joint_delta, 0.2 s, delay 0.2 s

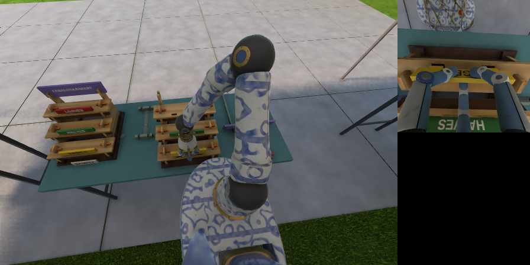R joints 10 42 45 136 -64 30 25, 278 159 122, -1 0 -100, 46 89 0, 21, tips 0 -21 147, 17 12 147, -12 6 149. Torso joints 593. Base. Head -7 60. Camera -62 143 847, 53 -6 -85, -12 -99 -1

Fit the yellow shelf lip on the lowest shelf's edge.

R482512478498478487520485t500503499i492502498m513493493 B500500500
